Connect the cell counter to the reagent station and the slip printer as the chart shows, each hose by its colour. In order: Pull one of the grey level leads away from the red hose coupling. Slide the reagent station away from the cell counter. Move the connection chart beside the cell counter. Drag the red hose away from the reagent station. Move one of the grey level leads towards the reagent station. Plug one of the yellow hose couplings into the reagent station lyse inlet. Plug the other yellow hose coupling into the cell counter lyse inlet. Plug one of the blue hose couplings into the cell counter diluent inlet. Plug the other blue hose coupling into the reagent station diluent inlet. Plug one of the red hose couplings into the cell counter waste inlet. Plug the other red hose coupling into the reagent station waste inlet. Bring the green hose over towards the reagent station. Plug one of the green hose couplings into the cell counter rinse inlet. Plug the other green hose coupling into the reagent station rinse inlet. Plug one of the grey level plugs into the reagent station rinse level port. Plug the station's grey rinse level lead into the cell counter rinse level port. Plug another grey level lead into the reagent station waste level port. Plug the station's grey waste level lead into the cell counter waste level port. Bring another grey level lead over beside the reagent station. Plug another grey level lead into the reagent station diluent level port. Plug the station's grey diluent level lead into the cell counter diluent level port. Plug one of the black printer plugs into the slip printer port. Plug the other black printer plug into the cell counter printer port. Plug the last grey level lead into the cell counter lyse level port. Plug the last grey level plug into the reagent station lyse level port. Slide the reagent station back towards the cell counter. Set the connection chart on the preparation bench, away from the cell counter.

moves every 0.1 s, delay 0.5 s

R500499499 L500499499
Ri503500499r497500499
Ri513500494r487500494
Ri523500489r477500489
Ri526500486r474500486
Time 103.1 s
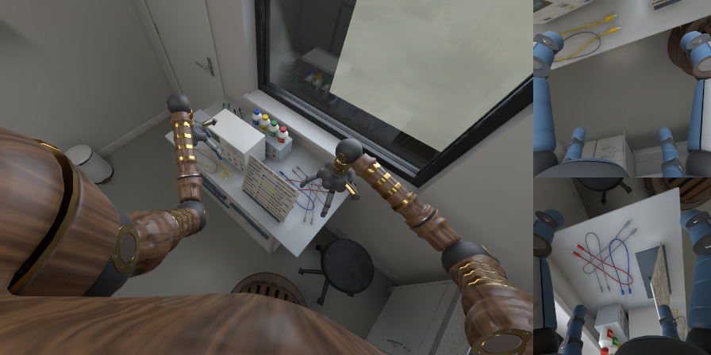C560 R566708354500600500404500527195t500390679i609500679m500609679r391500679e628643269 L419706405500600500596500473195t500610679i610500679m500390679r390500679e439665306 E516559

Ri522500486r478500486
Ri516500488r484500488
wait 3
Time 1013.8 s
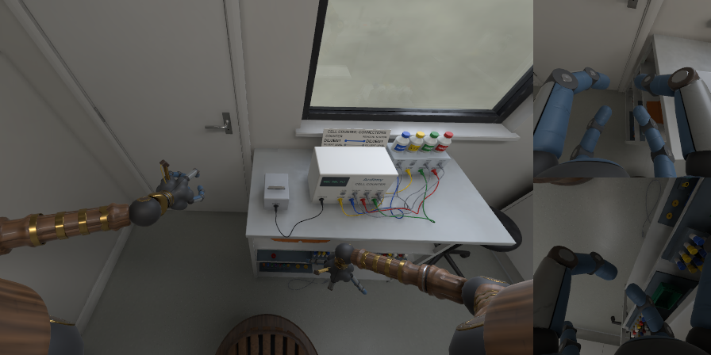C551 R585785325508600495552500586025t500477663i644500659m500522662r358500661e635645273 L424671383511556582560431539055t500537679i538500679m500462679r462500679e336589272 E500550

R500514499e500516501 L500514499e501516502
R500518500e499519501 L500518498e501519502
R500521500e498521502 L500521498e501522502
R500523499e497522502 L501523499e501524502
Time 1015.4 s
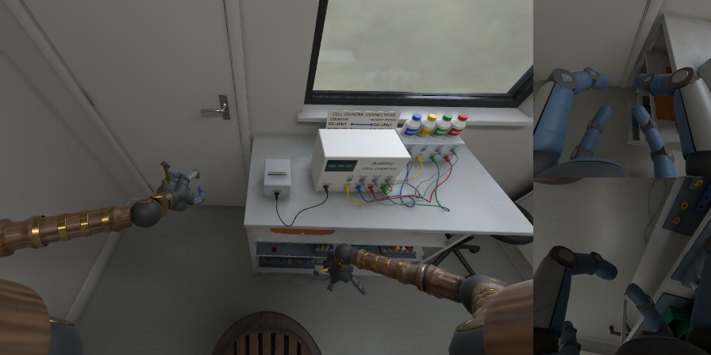C551 R585786325508600495552500586025t500477663i644500659m500522662r358500661e634645274 L423673383511556582560431539055t500537679i538500679m500462679r462500679e336591272 E500550

R500520499e499520501 L500519499e500520502
R501519499e500520501 L501518499e501520502
R501520500e499521501 L500520499e501521502
R500520500e499521501 L500520499e501521502
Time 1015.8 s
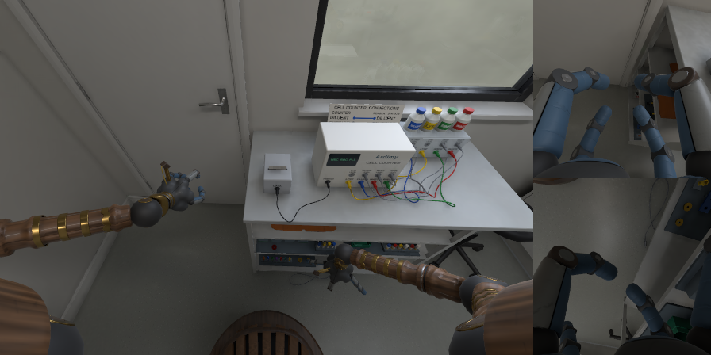C551 R585786325508600495552500586025t500477663i644500659m500522662r358500661e634645274 L424673383511556582560431539055t500537679i538500679m500462679r462500679e336591272 E500550

R500520499e499521501 L500519499e501520502
R500519499e499520501 L501519499e501520502
R500519500e499520501 L501519499e501520502
R500519500e499520501 L500519499e500520502
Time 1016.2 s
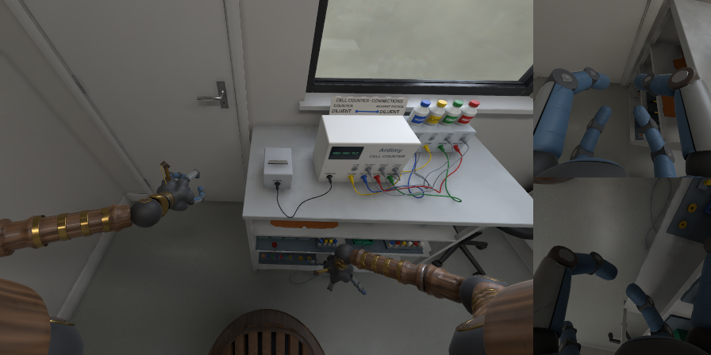C551 R585787325508600495552500586025t500477663i644500659m500522662r358500661e634645274 L424673383511556582560431539055t500537679i538500679m500462679r462500679e336591272 E500550

R500519499e500520501 L500518499e500519502
R500520499e499521501 L500519499e500520502
R500520500e499521501 L500519499e501521502
R500520500e499521501 L500520499e501521502
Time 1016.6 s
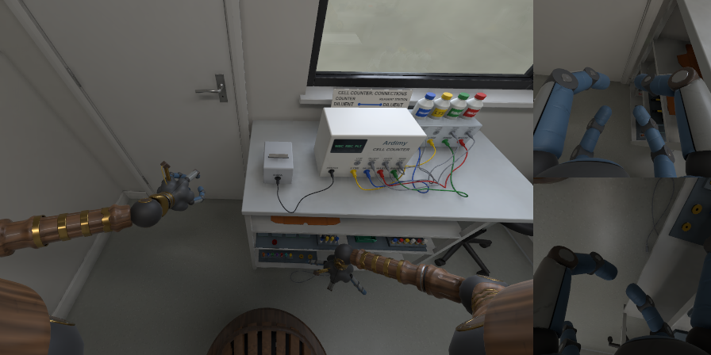C551 R585787325508600495552500586025t500477663i644500659m500522662r358500661e634645274 L424673383512556582560431539055t500537679i538500679m500462679r462500679e336591272 E500550

R500519500e500520501 L500519499e501520502
R500519499e500521501 L501519499e501521502
R500521499e499522500 L501521499e501522502
R501522500e498522500 L500521499e501522502
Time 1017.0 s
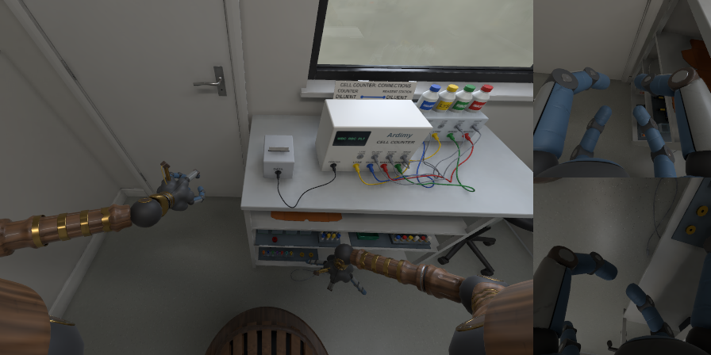C551 R585787325508600495552500586025t500477663i644500659m500522662r358500661e634645274 L423672383511556582560431539055t500537679i538500679m500462679r462500679e336591272 E500550

R500520500e499521501 L500519499e501521501
R500520499e499521501 L500519499e501521501
R500519499e500520501 L500519499e501520502
R500519500e499520501 L500520499e501520502
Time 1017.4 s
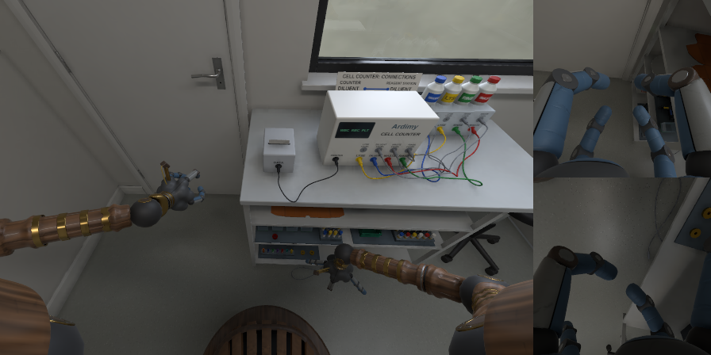C551 R585786325508600495552500586025t500477663i644500659m500522662r358500661e634645274 L424673383511556582560431539055t500537679i538500679m500462679r462500679e336591272 E500550

R500519500e499520501 L501519499e501520502
R500519500e499520501 L501518500e501520502
R500519500e500520501 L500518500e500519502
R500519500e500520500 L500518499e500519502
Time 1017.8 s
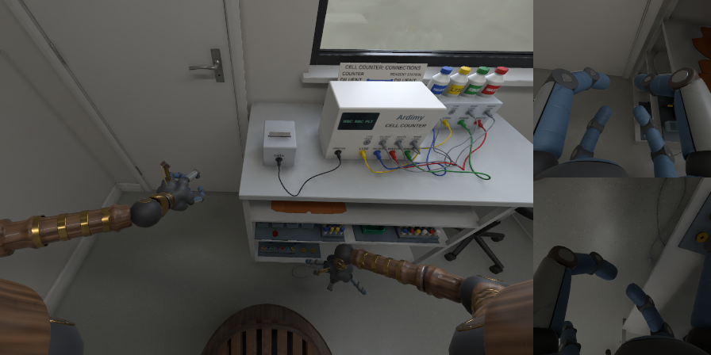C551 R585787325508600495552500586025t500477663i644500659m500522662r358500661e634645274 L423673383511556582560431539055t500537679i538500679m500462679r462500679e336591272 E500550

R500517499e501519500 L500517499e500519501
R500514499e503517500 L500514499e500517502
R501511500e502514501 L500510499e500513502
R501507500e500509501 L501507499e500509502
